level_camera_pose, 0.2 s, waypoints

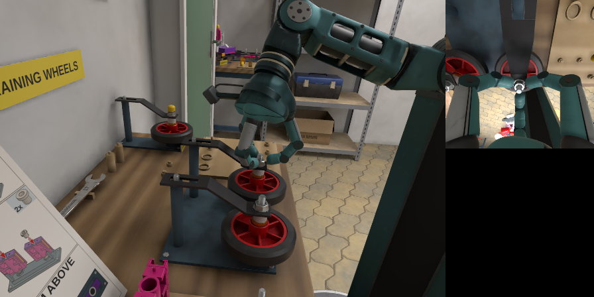R 77 247 460, 0 100 0, 59 0 81, 24, tips 0 -20 137, 17 10 136, -18 10 136. Base. Camera 329, 2 43 90, 100 -4 0
R519562365500600500559500581024t500500500i500500500m500500500 B500500500

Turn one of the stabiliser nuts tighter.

R519562365500600500559500581012t500507500i494496500m505497500
